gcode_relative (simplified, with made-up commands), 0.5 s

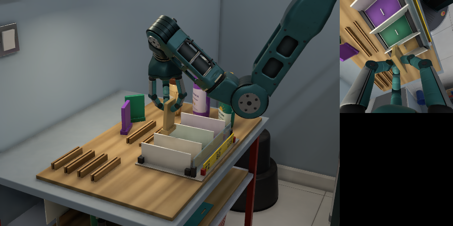R 422 -174 1039, -5 -7 -100, 4 100 -8, 5, tips 0 -6 149, 17 10 152, -6 3 150. Base. Camera 490 1038 1519, -6 -92 -38, -100 6 0

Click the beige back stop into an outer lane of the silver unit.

G91 G1 X-9.0 Y26.3 Z-54.7 A1.2 B2.3 C-0.4 S28.9
